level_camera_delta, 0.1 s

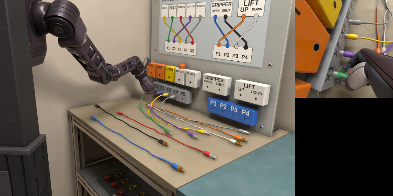R 37 349 1368, 27 61 74, 50 57 -65, 2, tips 11 29 104, 13 50 106, 6 38 53, -8 36 47, -18 36 43. Base. Camera 408, 0 28 96, 100 -1 0

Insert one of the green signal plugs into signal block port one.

R503500503501500499498t505528487i506469483r500500501l500500500 B500500500
